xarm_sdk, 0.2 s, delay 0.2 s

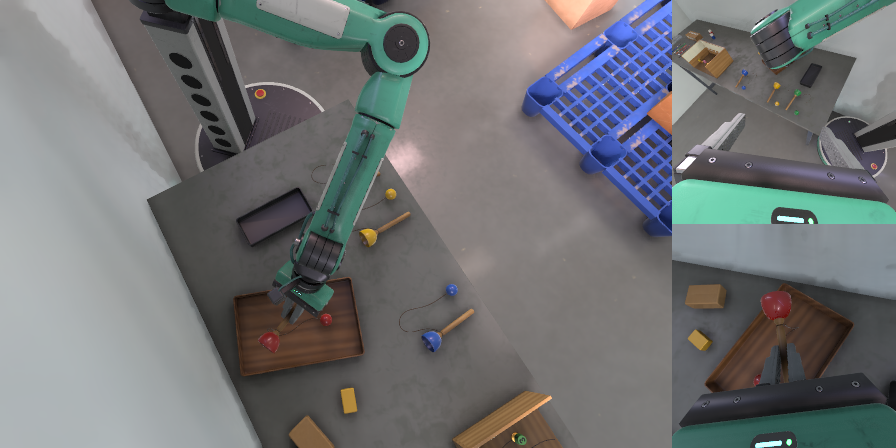R 386 -678 102, -20 -54 -82, -94 35 0, 11. L 503 -12 455, -9 -73 -68, -89 36 -27, 110. Camera 499 -731 1031, -7 28 -96, 96 26 0
right.set_servo_cartesian([386.0, -677.6, 101.7, -179.7, -35.0, -110.4])
right.set_gripper_position(82)
left.set_servo_cartesian([502.7, -11.6, 455.2, -158.4, -43.0, -126.8])
left.set_gripper_position(850)

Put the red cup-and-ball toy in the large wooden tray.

right.set_servo_cartesian([363.0, -690.0, 40.1, -179.6, -35.0, -110.4])
right.set_gripper_position(0)
left.set_servo_cartesian([502.6, -11.6, 455.3, -158.4, -43.0, -126.9])
